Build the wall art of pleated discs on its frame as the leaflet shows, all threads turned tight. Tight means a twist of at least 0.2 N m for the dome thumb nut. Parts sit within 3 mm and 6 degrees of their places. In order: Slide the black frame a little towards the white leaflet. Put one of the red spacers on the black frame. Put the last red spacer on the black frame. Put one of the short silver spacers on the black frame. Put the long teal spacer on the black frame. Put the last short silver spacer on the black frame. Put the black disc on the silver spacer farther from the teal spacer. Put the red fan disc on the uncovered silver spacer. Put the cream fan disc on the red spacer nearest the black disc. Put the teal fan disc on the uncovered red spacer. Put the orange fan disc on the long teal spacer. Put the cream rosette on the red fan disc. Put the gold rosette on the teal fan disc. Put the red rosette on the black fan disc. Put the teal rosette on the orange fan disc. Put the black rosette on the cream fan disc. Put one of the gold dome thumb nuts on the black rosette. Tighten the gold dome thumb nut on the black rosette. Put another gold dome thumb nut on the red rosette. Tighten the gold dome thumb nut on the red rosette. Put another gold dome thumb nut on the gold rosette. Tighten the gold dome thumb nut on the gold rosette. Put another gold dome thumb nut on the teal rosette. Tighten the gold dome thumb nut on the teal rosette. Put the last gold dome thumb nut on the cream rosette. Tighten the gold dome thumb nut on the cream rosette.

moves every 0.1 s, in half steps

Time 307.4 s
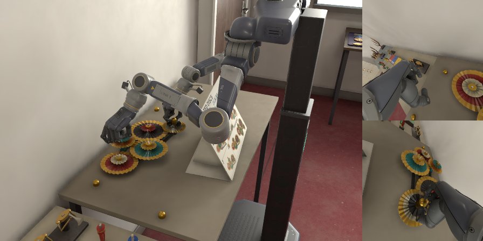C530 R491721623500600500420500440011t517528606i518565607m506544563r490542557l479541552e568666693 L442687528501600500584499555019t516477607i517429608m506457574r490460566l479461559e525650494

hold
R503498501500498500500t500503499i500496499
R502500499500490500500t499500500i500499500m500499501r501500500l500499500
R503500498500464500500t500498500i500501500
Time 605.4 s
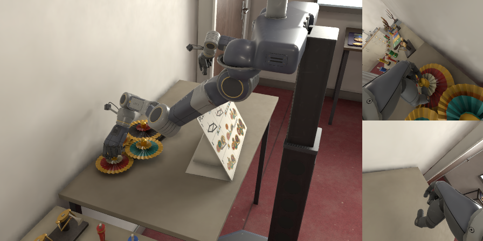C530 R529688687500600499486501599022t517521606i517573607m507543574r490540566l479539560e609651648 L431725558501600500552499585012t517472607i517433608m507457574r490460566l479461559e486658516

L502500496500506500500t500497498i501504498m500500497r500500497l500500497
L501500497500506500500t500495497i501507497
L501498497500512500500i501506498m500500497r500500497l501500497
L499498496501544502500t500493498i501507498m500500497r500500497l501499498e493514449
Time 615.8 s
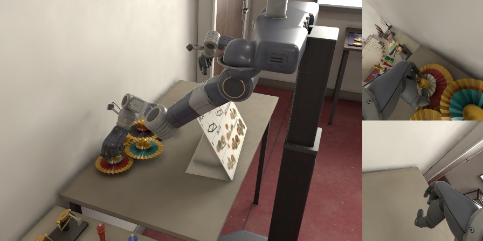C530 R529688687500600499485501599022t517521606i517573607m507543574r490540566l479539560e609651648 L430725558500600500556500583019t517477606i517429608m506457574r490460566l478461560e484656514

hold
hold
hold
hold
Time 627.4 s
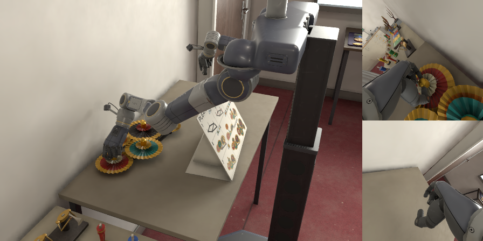C530 R529688687500600499486501599022t517521606i517573607m507543574r490540566l479539560e609651648 L430726558501600500551500586012t517473607i517435608m506457574r490460566l478461560e483655516

L501498497500506500500t500497498i500502498m500500498r500500498l501500498
L499498496500506500500t501495497i501503497m500500497r500500497
L501498497500506500500i501505497m500500497l501499497
L501498497500508500500t501492498i501506499m500500497r500500497e494496492
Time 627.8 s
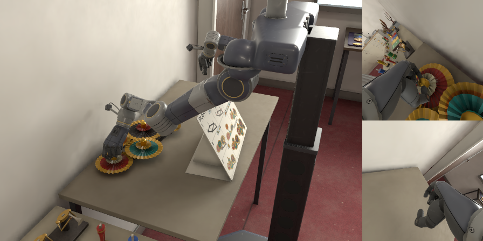C530 R529688687500600499486501599022t517521606i517573607m507543574r490540566l479539560e609651648 L430726558501600500555500583012t518472606i518435606m506457571r490460564l479460557e483656515

L498498494500538500500i501506499m500500497r500500497l501499497e490506456
L497498495500576500500m500500497r500500497
L497500495503598501500t500492497i501506498m500500497r500500497l500500498
L497500495503602501500m500500497r500499497l500500498e499510390
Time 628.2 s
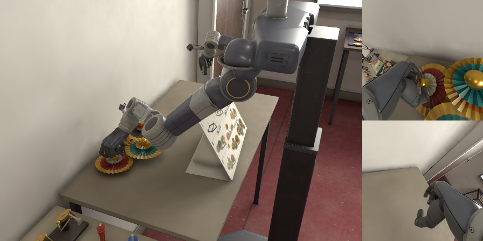C530 R529687687500600499485501599022t517521606i517573607m507543574r490540566l479539560e609651648 L430726558500600500592499540011t517472607i518435607m507456567r490460560l479460554e482659498

L498500497500602500500m500500497l500500498
L498500497500604500500m500500497r500499497l500499498e499486405
L499500498502604499500
L499500498502602499500e486458432
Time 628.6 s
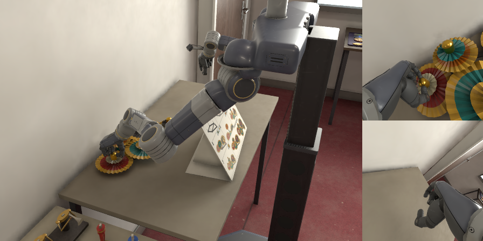C530 R529688687500600499485501599022t517521606i517573607m507543574r490540566l479539560e609651648 L429726558501600499597499474011t517472606i518435607m507456564r490459557l478459552e482656478

L499500498502590499500m500499499r500499499l500499499
L500500500502574499500
L502500499503562501500
L501500497503554501500
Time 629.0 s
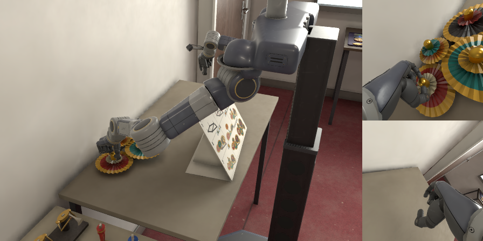C530 R528687687500600499485501599022t517521606i517573607m507543574r490540566l479539560e609651648 L429726558501600500562500422011t517471606i518434607m507456563r490458556l478458551e477646472

L499500498500550500500
L499500498500548500500
L500498500500550500500
L500500500500558500500
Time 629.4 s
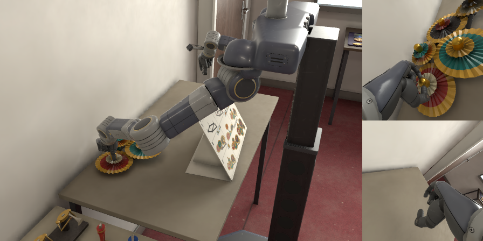C530 R529687687500600499486501599022t517521606i517573607m507543574r490540566l479539560e609651648 L429726558501600499529499404011t518471606i518434607m507455563r490458556l478458551e476646474

L500500500500566500500e496516548
L502500499500576500500t500494498m500499499r499499499
L503500501503576501500t500493497i501507497
L503500501503548501500
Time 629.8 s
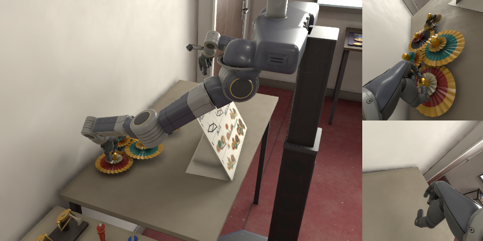C530 R529688687501600499486501599022t517521606i517573607m507543574r490540566l479539560e609651648 L429726559501600500477500403012t518472606i518435607m506455562r489457556l478458551e475648487

hold
L503498498
hold
Lt500496498i501505498
Lt500498499i501503499m500501501
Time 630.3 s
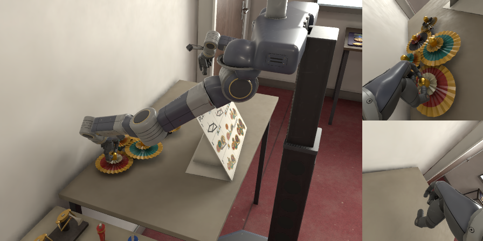C530 R528687687500600499485501599022t517521606i517573607m507543574r490540566l479539560e609651648 L429726559500600500474500403012t517471606i517435607m506455562r489457556l478458551e475648489

Lm500501502r500500501l501501501
hold
L503500498r500501502
hold
hold
